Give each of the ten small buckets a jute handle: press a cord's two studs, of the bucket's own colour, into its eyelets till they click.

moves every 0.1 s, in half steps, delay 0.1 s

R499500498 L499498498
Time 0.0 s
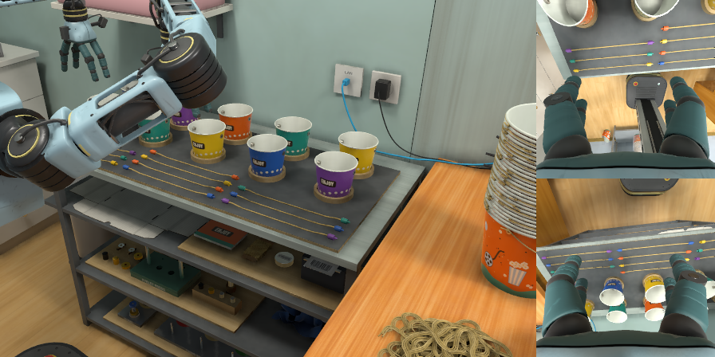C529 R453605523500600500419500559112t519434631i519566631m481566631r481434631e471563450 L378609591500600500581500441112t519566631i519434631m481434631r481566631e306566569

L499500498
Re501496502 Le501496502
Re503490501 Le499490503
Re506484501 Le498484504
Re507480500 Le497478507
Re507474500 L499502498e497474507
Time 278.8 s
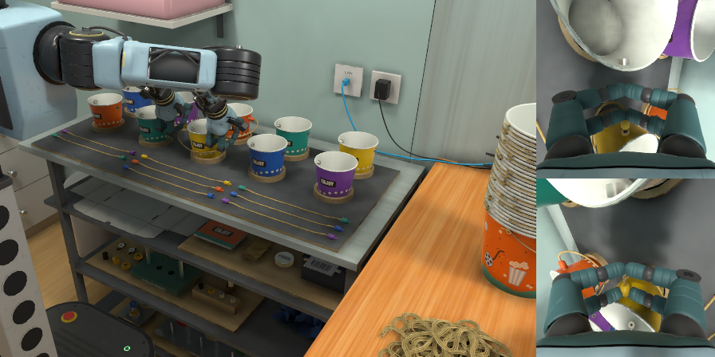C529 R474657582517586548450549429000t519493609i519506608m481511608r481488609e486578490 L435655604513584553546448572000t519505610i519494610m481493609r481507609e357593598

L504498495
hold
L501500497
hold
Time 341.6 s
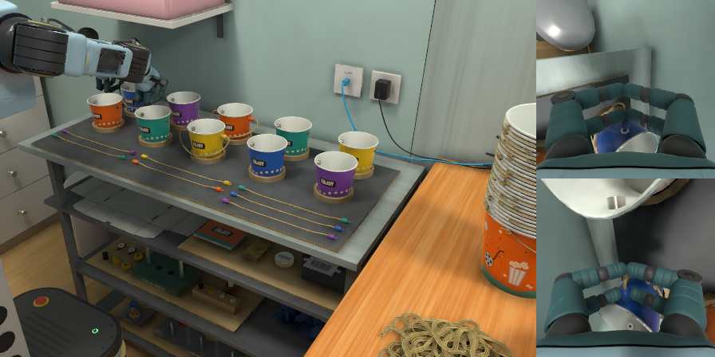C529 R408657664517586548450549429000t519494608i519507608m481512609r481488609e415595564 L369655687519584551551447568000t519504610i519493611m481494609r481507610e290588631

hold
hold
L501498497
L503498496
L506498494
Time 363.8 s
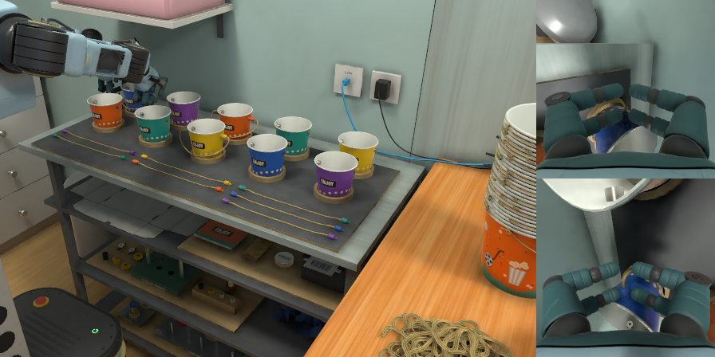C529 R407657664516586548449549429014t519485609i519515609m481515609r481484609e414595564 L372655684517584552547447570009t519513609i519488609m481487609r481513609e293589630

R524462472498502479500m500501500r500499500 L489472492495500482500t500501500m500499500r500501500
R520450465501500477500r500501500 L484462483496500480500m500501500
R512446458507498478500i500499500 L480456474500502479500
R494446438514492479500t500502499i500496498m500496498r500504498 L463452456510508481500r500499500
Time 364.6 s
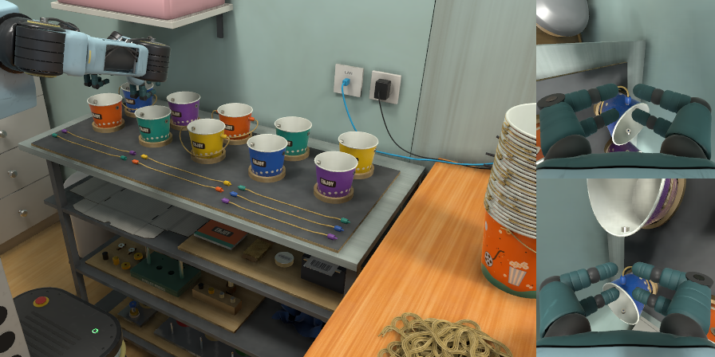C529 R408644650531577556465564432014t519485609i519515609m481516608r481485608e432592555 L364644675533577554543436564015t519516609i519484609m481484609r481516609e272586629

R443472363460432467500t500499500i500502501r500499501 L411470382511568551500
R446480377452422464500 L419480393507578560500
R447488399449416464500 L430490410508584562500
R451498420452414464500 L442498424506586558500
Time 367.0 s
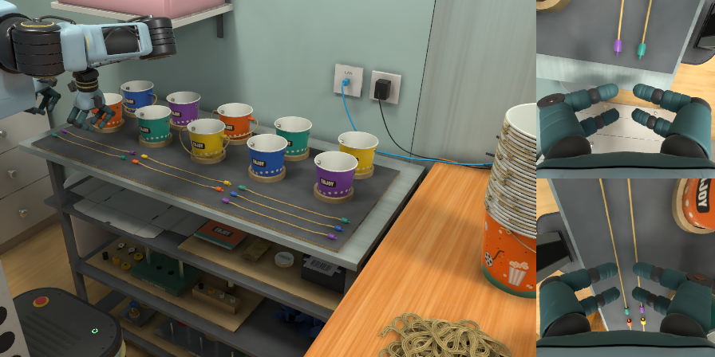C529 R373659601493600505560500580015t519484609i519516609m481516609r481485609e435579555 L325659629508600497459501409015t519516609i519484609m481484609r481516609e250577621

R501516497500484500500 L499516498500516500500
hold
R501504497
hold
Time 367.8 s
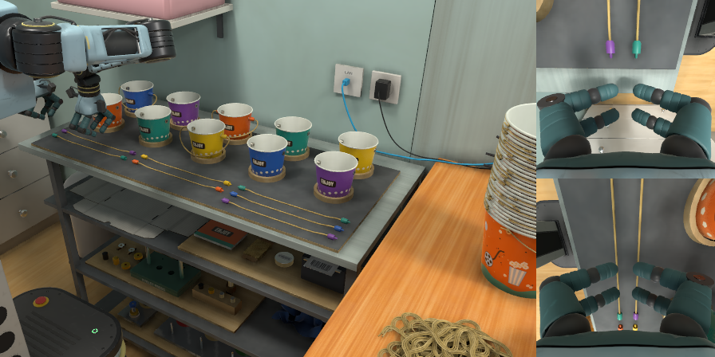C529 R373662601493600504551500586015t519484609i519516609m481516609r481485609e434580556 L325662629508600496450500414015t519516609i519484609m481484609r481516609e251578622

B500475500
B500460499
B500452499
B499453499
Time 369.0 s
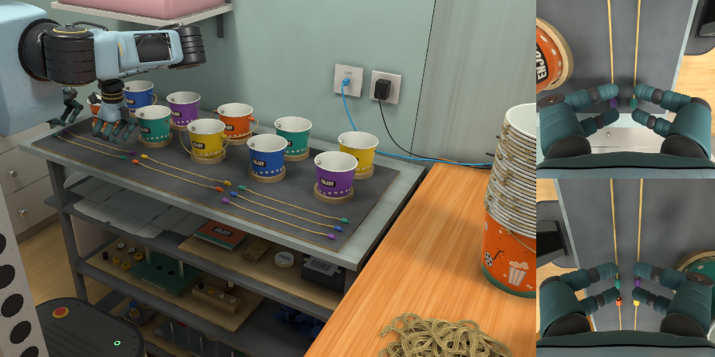C529 R393662589493600504551500586015t519484609i519516609m481516609r481485609e454580544 L345662617508600496450500414015t519516609i519484609m481484609r481516609e271578611

hold
hold
hold
hold
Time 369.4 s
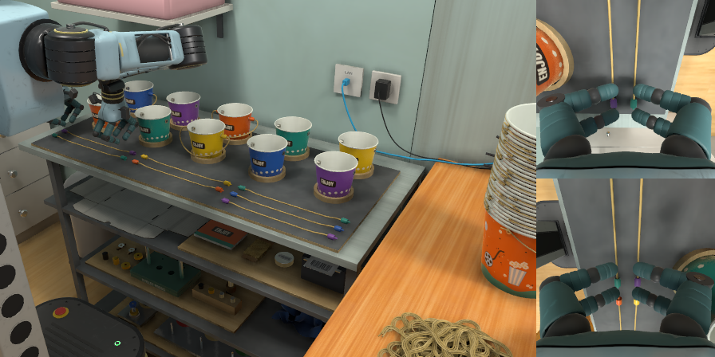C529 R393662589493600504551500586015t519484609i519516609m481516609r481485609e454580544 L346662617508600496450500414015t519516609i519484609m481484609r481516609e271578611

R503506501 L504504503
R505512504 L506512506
R506520508 L509520513
R509524509 L512524514
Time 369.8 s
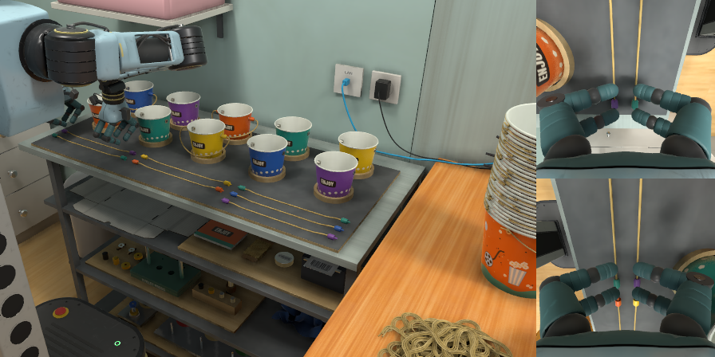C529 R393664590493600504551500586015t519484609i519516609m481516609r481485609e454581544 L346663618508600496450500414015t519516609i519484609m481484609r481516609e272578611

R509524509 L512522514
R507520505501498502500 L510520510
R505512504
L504506503
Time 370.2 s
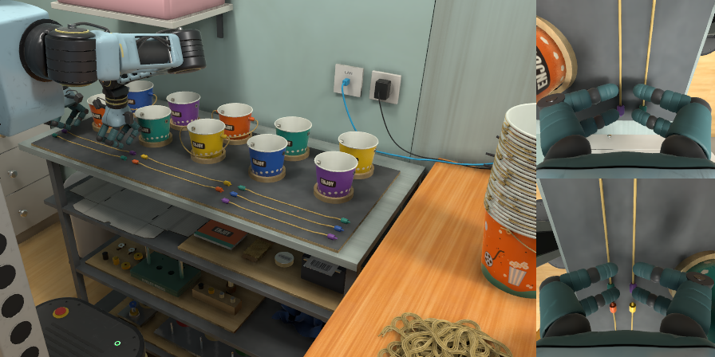C529 R394667591492600504551500586015t519484609i519516609m481516609r481485609e453583544 L348667620508600496450500414015t519516609i519484609m481484609r481516609e275580613

hold
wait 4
R502506499 L502506499
R503516501 L503514501
R504526503 L503524501500502500500
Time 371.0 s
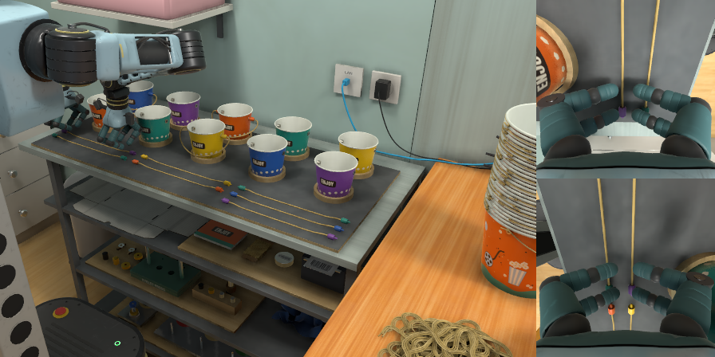C529 R394668592492600504551500586015t519484609i519516609m481516609r481485609e453584544 L348668621508600496450500414015t519516609i519484609m481484609r481516609e276580613

R505530504501500497500 L502528504
R505530504 L502528504
R505524504 L503524501
R501516502 L502516499
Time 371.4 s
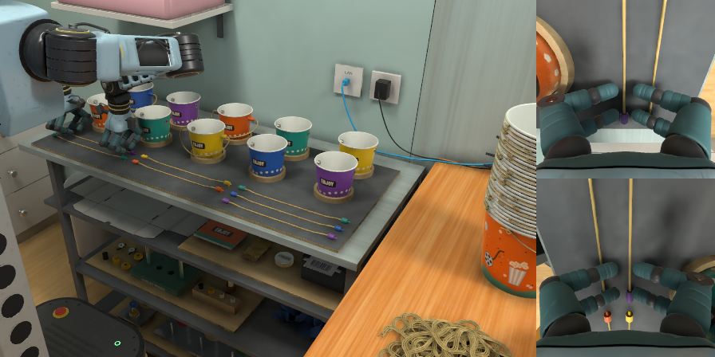C529 R395673593493600504551500586015t519484609i519516609m481516609r481485609e451586545 L348673621508600495449500414015t519516609i519484609m481484609r481516609e278582613

hold
hold
Rt500505500i500495500m500495500r500505500 Lt500495500i500505500m500505500r500495500
hold
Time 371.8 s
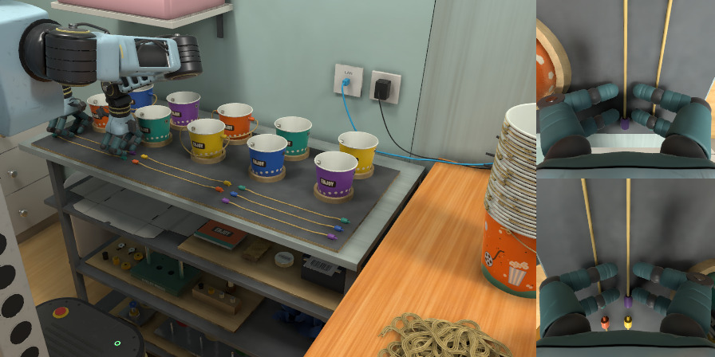C529 R395674593493600505551499586015t519484609i519516609m481516609r481485609e451587545 L348674621508600496449500414015t519515609i519484609m481484609r481515609e278582614

Rt500505500i500495499 Lt500495500i500505500
Rt500505501i500495500m500495501r500504501 Lt500495500i500505500m500504501r500496501
Rt500505501i500495500r500504501 Lt500495500i500505500m500504501r500496501
Rt500505500i500495500m500495500r500504500 Lt500495500i500505500m500504501r500496501
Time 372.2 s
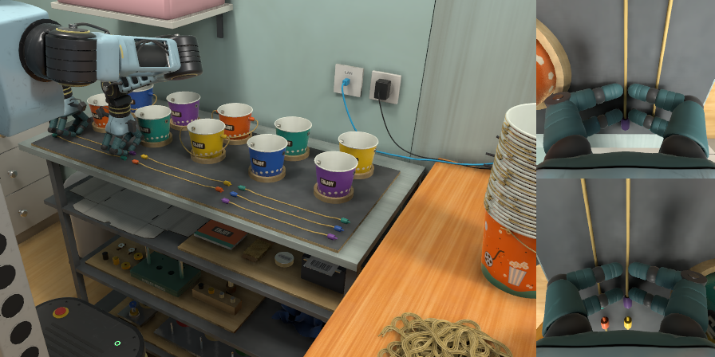C529 R395674593493600505551499586002t519491609i519509609m481510609r481490609e451587545 L349674621508600496449500414001t519508609i519491609m481490609r481510609e278582614

Rt500506499i500495500m500495500r500505500 Lt500495500i500505500m500505500r500495500
Rt500506499i500495500m500495500r500505500 Lt500495500i500505500m500505500r500495500
Ri500494499m500495500r500505500 Lt500494499i500506499m500505500r500495500
Rt500505499m500495500r500505500 Li500507498m500505499r500495499
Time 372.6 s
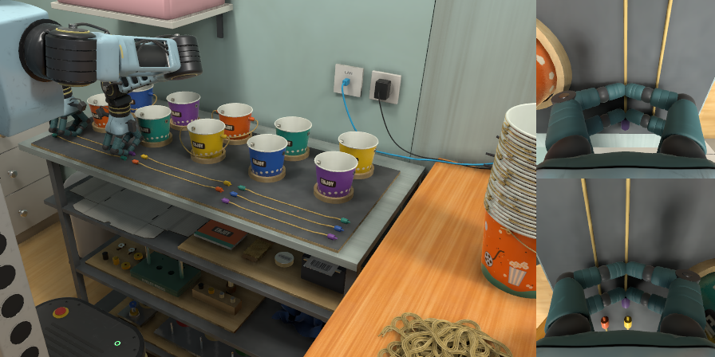C529 R395674593493600505551499586000t519495611i519507611m481507610r481493610e451587545 L349674621508600496449500414000t519505611i519493611m481492610r481507610e278582614

Rt500503497i500496497m500498498r500502498 Lt500497497i500505496m500503498r500497498
Rt500505496i500493495m500495496r500505496 Lt500495496i500508494m500506496r500494496
Rt500505495i500493494m500494496r500506496
Lt500495496
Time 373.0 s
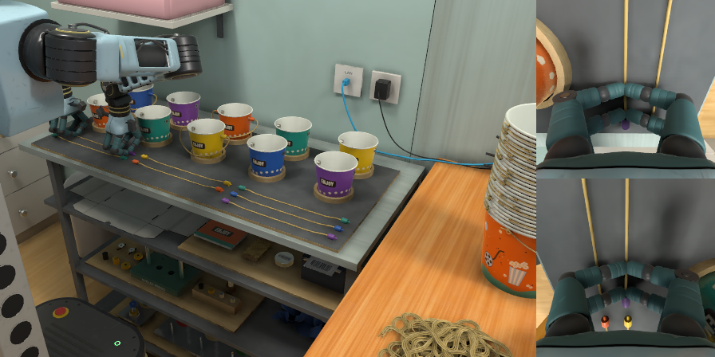C529 R395674593494600505551499586000t519496611i519507611m481507609r481493609e451587545 L349674621507600496449500414000t519504611i519493612m481493610r481507610e278582614

hold
R500496496i500493495 L498496496
R499488494 L497488495
R496478493 L496478493
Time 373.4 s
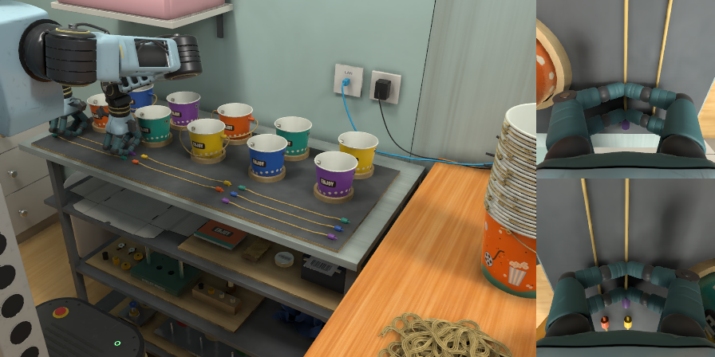C529 R395674593493600505551499586000t519496610i519507611m481507610r481493610e451586545 L349674621508600496449500414000t519504611i519493612m481493610r481507610e278582613

R494468489t500504497i500494496m500496497r500504497 L496468488t500496497i500506495m500504497r500496497
R491458487 L496458484m500504498
R489452483 L494452480
R489452483 L494452480i500506496
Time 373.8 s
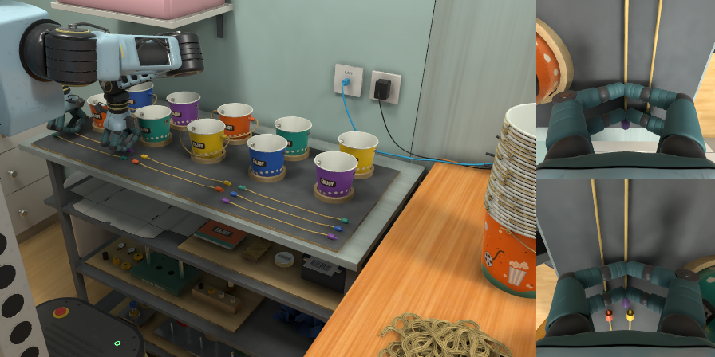C529 R394670592493600505551499586000t519496610i519507611m481507610r481493610e452585545 L348670620508600496449500414000t519504611i519493611m481493610r481507610e276581613

R490458485 L495458482r500496497
R494472489m500495497 L498472488m500504497
R496486493t500505497i500493496r500505497 L499484494i500507495m500505497r500495497
Ri500493495m500494496
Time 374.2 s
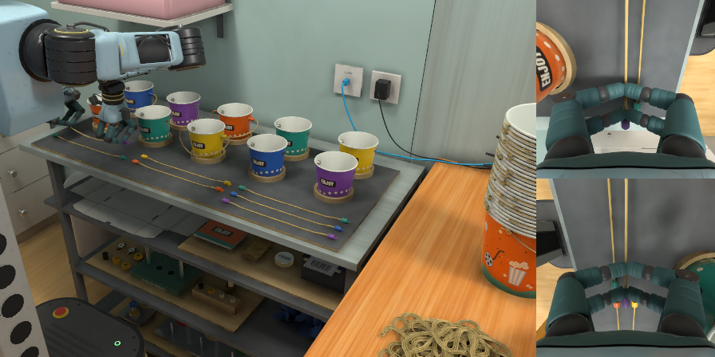C529 R393663590493600505551499586000t519496610i519507611m481507610r481493610e454581544 L347663618508600496449500414000t519504611i519493611m481493610r481507610e273579611

Rr500505496 Lt500495496i500508494m500506496r500494496
Rt500505496 L501498497
hold
hold
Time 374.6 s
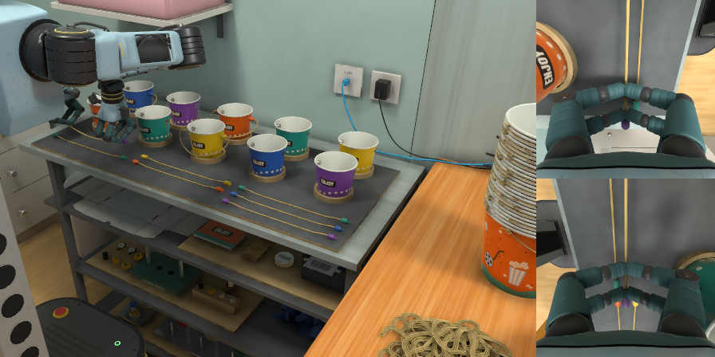C529 R392663590493600505551499586000t519496611i519507611m481507610r481493610e453581544 L347663618508600496449500414000t519504610i519493611m481493610r481507610e273578611

hold
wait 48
R503490496503510501500 L503490494504498498500
R504480495507520501500 L504480491507498496500
R509468495511536499500 L506470486512498496500
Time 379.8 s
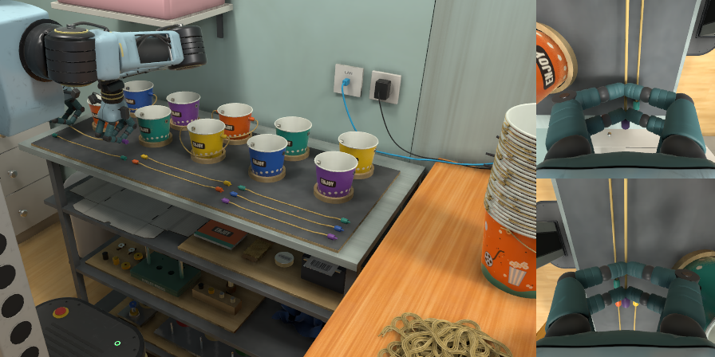C529 R393662590493600506554499584000t519496610i519507611m481507610r481493610e454580544 L347662617509600497449502414000t519504610i519493611m481493610r481507610e272578611

R512460493513548500500 L507464483515498494500
R518458495513558500500 L511460483516498492500
R522458495514564501500 L517460484518498491500
R529460496514570501500 L524462485518498491500
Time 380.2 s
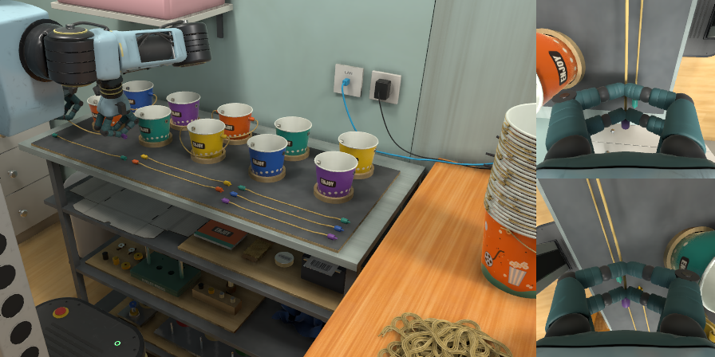C529 R395656590496599514572494569000t519496610i519507611m481507610r481493610e457578542 L348657615512599504450509414000t519504610i519493611m481493610r481507610e270577610

R536460492515578503500 L530462484519498492500
R547460491517588507500 L539462484519498492500
R553458490519596510500 L545462483520498491500e531492520
R561460488521602514500 L550464483520496491500e540492524
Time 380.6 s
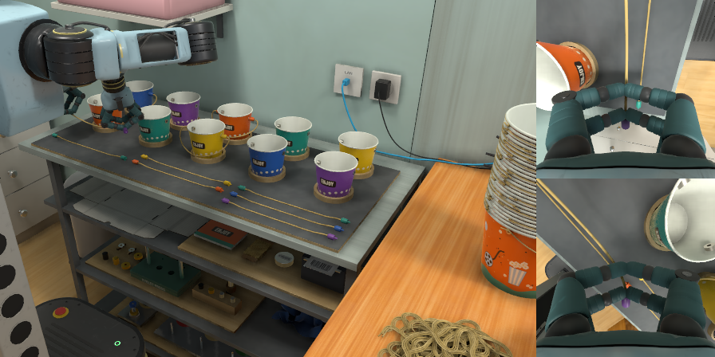C529 R401650589502597523594491532000t519496610i519507611m481507610r481493610e461576537 L353651613516598514452520415000t519504610i519493611m481493610r481507610e271577610

R565462486524606515500 L554466483520496491500
R567464485525606518500 L557468483520496491500
R567468485527606522500e534504441 L558470485520498491500
R563472487528604523500 L557474488520498491500
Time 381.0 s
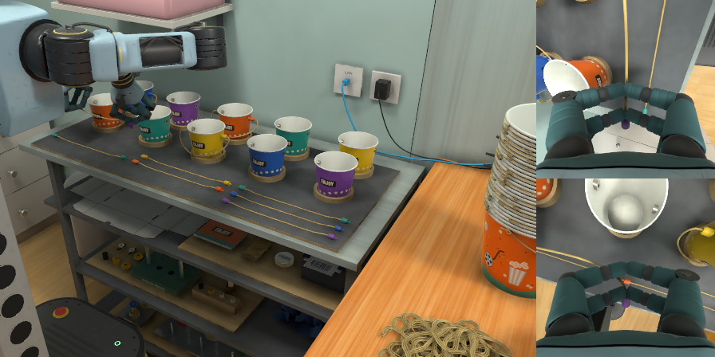C529 R412643587510594533595502468000t519496610i519507611m481507610r481493610e469577527 L363645611520594527455533417000t519504610i519493611m481493610r481507610e280576615

R561478488529602525500 L557478492520498491500
R562480494533600528500 L559482500520496491500
R564484500534598530500 L564484509520496491500
R568486509536596533500 L569484520520496491500
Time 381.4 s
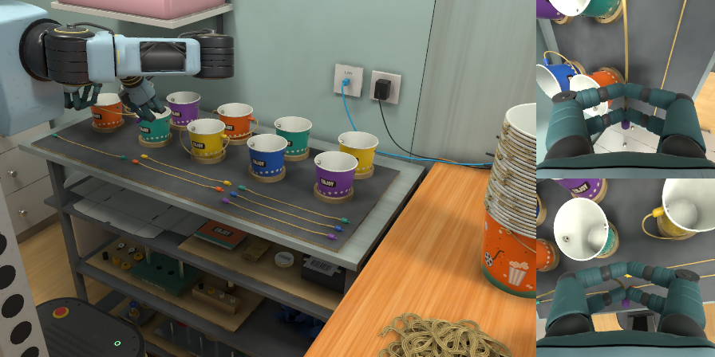C529 R422640586516589542563523426000t519496610i519507611m481507610r481493610e473579517 L372642611524590537458544420000t519504610i519493611m481493610r481507610e290576619

R570490517537594535500 L574486529520496491500
R570494529539590536500 L577488538520496491500
R569496540541584535500e505520470 L579490546522498491500
R564500552540578533500e500522487 L576494557521498489500
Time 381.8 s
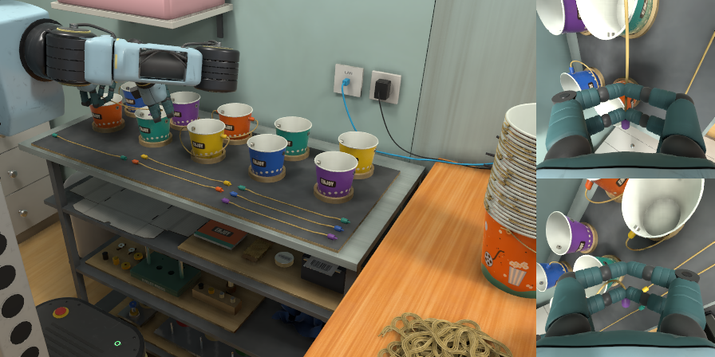C529 R433639591523584550514548413000t519496610i519507611m481507610r481493610e475583510 L385640617526584547462554425000t519504610i519493611m481493610r481507610e302577621

R560502566540570529500e494522506 L575496569521498489500
R558508585538562525500e486528525 L575504587521498489500
R558514601535554520500e480530543 L577510599521500489500
R554524607524540512500 L574524601
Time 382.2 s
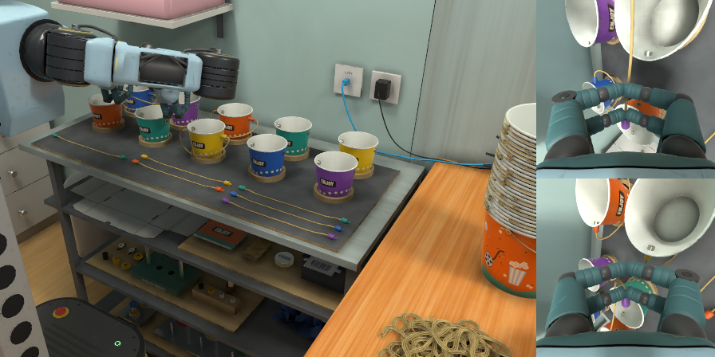C529 R443640603530577557476563426000t519496610i519507611m481507610r481493610e473587512 L397640630530577557466564431000t519504610i519493611m481493610r481507610e310578621

R548532604512526505500 L567534596507500496500
R539546595496512502500 L559548586496500502500
R532556585487506500500 L552556577488500507500
R528558574480502504500 L549552571484502508500
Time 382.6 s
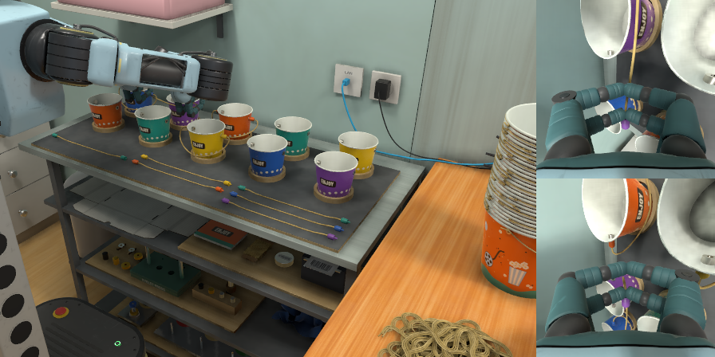C529 R451646619534577554466564431000t519496610i519507611m481507610r481493610e468590523 L408647644529577557466564431000t519504610i519493611m481493610r481507610e319581619

R525554564479502507500 L546540566484502508500
R521542552481500508500 L540526558489502508500
R519530544486500507500 L533518546492500506500
R516518539491498505500 L524512533
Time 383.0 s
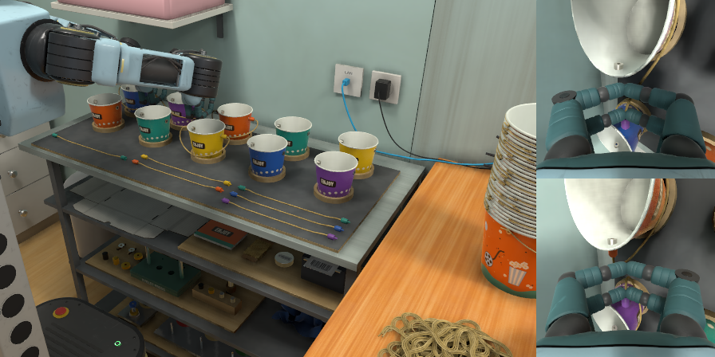C529 R455654628532583545462555425000t519496610i519507611m481507610r481493610e462592532 L415652654526582551463557427000t519504610i519493611m481493610r481507610e328583617

R514508535 L518508522
R511504528 L512506514
R507502521 L509504509500502500500
R503500514 L506502503
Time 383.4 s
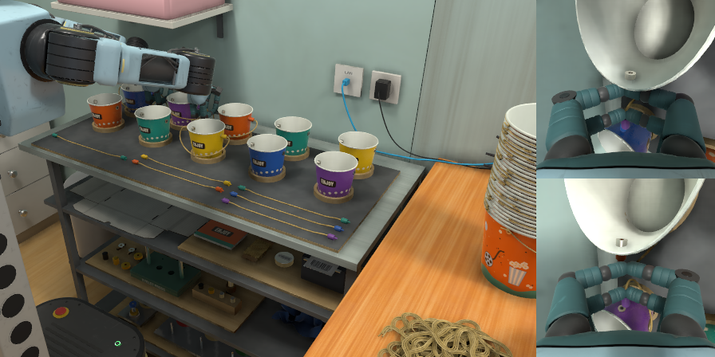C529 R457656633531585543462553424000t519496610i519507611m481507610r481493610e458592536 L417654657525583550462556426000t519504610i519493611m481493610r481507610e331584615

R501498506 L504500500
L503500496
L503500496
hold
